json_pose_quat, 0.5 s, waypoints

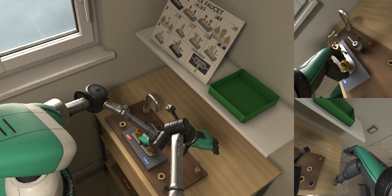R 570 27 328, 0 0 -100, 100 0 0, 96, tips 15 -12 123, 21 106 124, 4 106 125, -13 107 122, -28 104 102. L 471 239 89, 1 0 -100, 16 -99 0, 42, tips 16 -18 125, 23 -75 125, 7 -76 125, -10 -40 66, -22 -39 59. Base. Camera 195 -479 1237, 22 65 -73, 95 -31 2
{"right": {"position": [0.570, 0.027, 0.328], "rotation": [0.001, -0.707, -0.708, -0.001], "gripper": 0.096, "thumb": [0.015, -0.012, 0.123], "index": [0.021, 0.106, 0.124], "middle": [0.004, 0.106, 0.125], "ring": [-0.013, 0.107, 0.122], "little": [-0.028, 0.104, 0.102]}, "left": {"position": [0.471, 0.239, 0.089], "rotation": [0.001, 0.997, 0.079, 0.003], "gripper": 0.042, "thumb": [0.016, -0.018, 0.125], "index": [0.023, -0.075, 0.125], "middle": [0.007, -0.076, 0.125], "ring": [-0.010, -0.040, 0.066], "little": [-0.022, -0.039, 0.059]}, "base": [0.000, 0.000, 0.000]}

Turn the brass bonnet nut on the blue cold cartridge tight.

{"right": {"position": [0.570, 0.027, 0.327]}, "left": {"position": [0.471, 0.238, 0.088], "rotation": [0.001, 0.997, 0.078, 0.001], "gripper": 0.032, "thumb": [0.015, -0.027, 0.125], "index": [0.024, -0.074, 0.125], "middle": [0.006, -0.073, 0.125]}}
